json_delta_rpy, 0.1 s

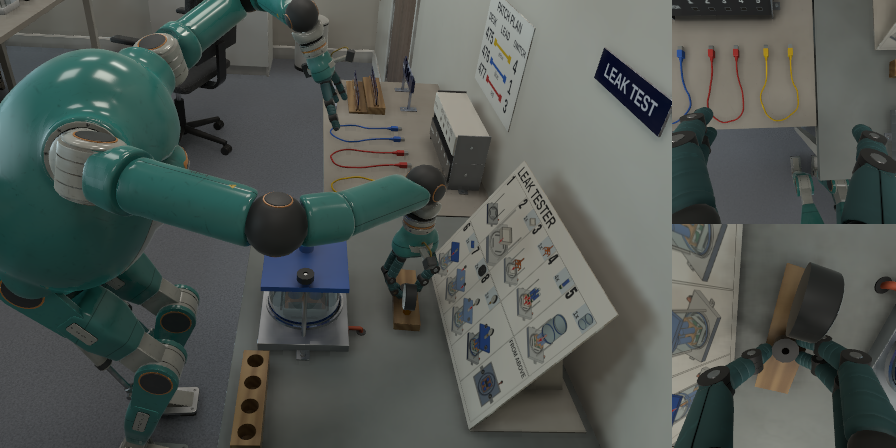R 641 -195 38, 1 -1 -100, -97 -26 0, 24, tips 0 -21 146, 12 21 147, -12 19 147. L 502 220 220, 39 -4 -92, -8 -100 1, 126, tips 0 84 140, 12 -83 142, -12 -82 141. Base. Camera 437 -1021 775, 5 81 -58, 100 -2 6

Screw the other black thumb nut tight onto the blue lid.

{"right": {"grip": 0.05, "thumb": {"thumb_x": 0.0, "thumb_y": 5.6, "thumb_z": -2.0}, "index": {"index_x": 0.0, "index_y": -3.8, "index_z": -1.5}, "middle": {"middle_x": 0.0, "middle_y": -4.0, "middle_z": -1.9}}}
